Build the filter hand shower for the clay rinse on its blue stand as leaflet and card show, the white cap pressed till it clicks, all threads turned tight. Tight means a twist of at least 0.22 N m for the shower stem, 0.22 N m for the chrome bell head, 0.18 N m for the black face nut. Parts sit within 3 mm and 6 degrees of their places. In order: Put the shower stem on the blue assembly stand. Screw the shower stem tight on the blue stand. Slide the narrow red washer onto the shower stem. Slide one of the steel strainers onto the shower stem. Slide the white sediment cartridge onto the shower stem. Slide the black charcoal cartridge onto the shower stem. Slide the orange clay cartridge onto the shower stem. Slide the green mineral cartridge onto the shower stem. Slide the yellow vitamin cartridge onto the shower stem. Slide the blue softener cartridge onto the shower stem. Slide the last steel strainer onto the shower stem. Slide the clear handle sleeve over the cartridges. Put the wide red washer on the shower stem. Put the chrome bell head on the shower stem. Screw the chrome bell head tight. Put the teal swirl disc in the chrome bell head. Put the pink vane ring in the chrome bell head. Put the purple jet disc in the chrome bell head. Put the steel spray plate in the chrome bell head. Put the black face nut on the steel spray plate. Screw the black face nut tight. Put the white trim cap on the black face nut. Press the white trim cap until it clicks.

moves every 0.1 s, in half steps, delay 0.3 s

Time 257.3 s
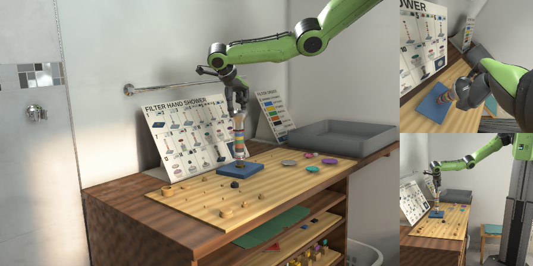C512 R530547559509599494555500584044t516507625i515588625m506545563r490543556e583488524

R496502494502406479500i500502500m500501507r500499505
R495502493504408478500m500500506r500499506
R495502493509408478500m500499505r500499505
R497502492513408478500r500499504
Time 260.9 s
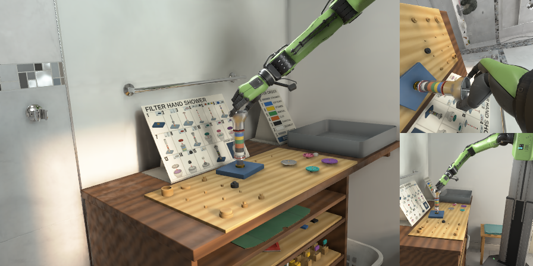C512 R531547558453577544432500427042t515507625i515584626m506544570r490541562e626464565

R490500497498576499500
R489498499490584497500m500500497r500501498
R490496502481590497500
R491496505475590501500
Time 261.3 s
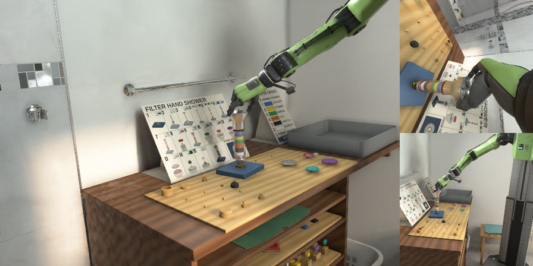C512 R530547558473575560408499460042t515507625i516584625m506544567r490541559e628477560

R492496507472592506500m500501498r500501499
R496494509472592511500
R499494511477592515500
R500496509480592519500
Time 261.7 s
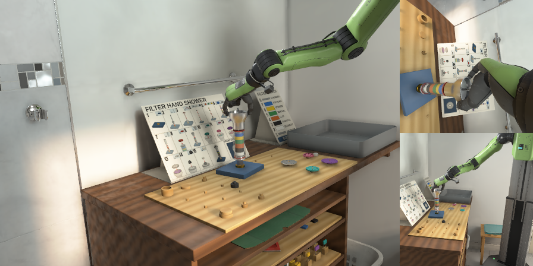C512 R530547558512583555402500521042t514507625i515584625m506544564r490542557e619494545

R503496508483592521500
R504496506489594523500
R504496506493594523500t503517499
R505498504497594523500
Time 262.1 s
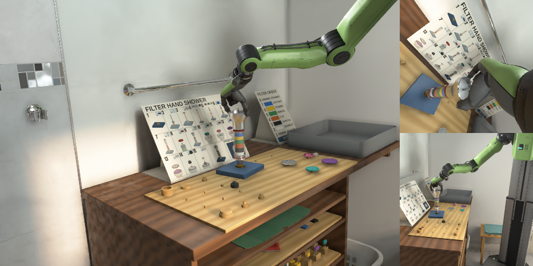C512 R530547559529592524436500577042t514508625i515585625m506545562r490543556e606497536

R505498503501596521500
R505498503505596518500
R504498500506588514500
R503498499506574510500
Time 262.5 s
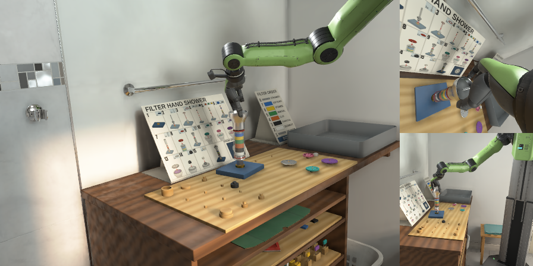C512 R530547559521598500497500600042t515509625i515586625m506545562r490543556e595495530

R503498499504550506500
R501498498503524504500
hold
hold
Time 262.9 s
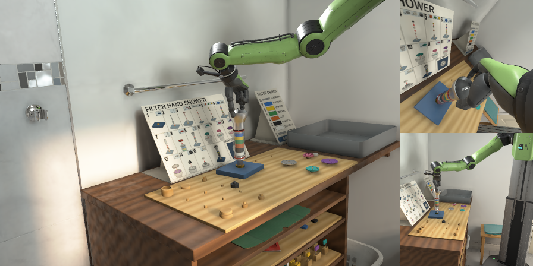C512 R530547559509599494556500583041t516509625i515586625m506545562r490543556e584488524

R500500500t499512499i500485499
R500500500502496501500t500504500i500495500
R498500499500490500500t500499500i500501500
R499500502498478499500t500498500i501502500
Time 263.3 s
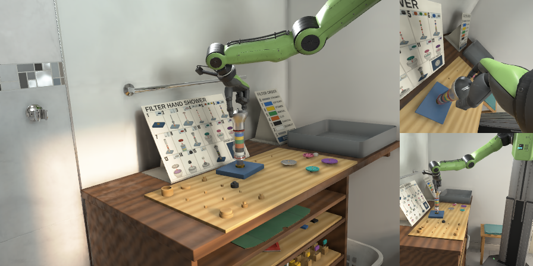C512 R530547559507600494564500577042t517509625i516586625m506545562r490543556e581487523

R499500502498448495500t499496500i500502500
R496500503495420491500t500495500i501503500
R497502501496408485500t499495500i500504500m500499505r500498504
R496502500498406481500t499496500m500498507r500499505
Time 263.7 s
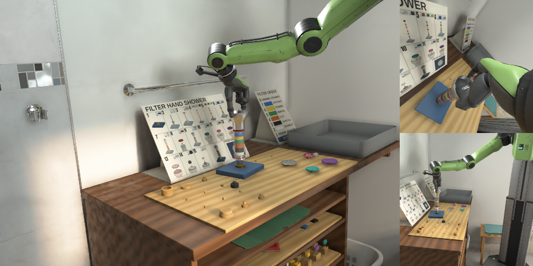C512 R530547559509599494554500584044t517508625i515589625m506545562r490543556e583488524

R497502496502406479500i499501500m500498508r500499505
R496500494504406478500m500500506r500499506
R497502492510408476500t499499499m500501505r500499505
R497502492513408478500
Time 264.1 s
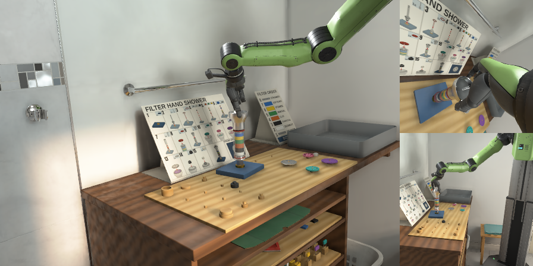C512 R530547559522597502492500600051t516502625i516593625m506543568r490541560e595494530

R499502493517408479500r500500502
R501504489522410482500m500500501
R504504491525410486500
R506506492528410489500
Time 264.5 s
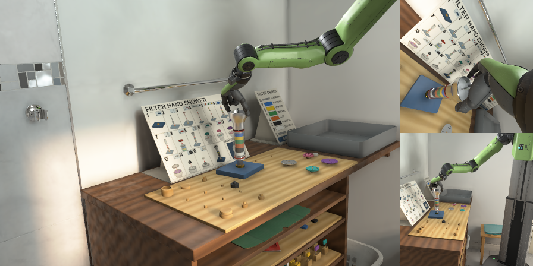C512 R530547559529592528431499573052t515501624i515593625m506544573r490540565e606497536

R508506493527410495500
R510504494523412498500
R511504496517424502500
R507504499508444502500
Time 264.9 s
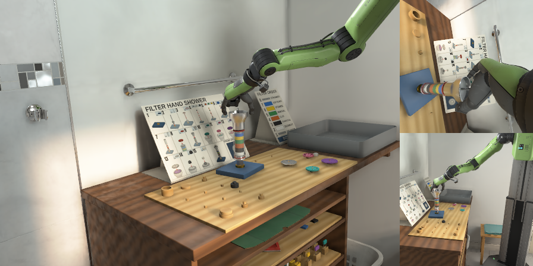C512 R530547558509581558401500515052t515501624i515593625m506544574r490540566e619494545

R503504499502470501500
R503502499500490500500
hold
R500498500500500500500
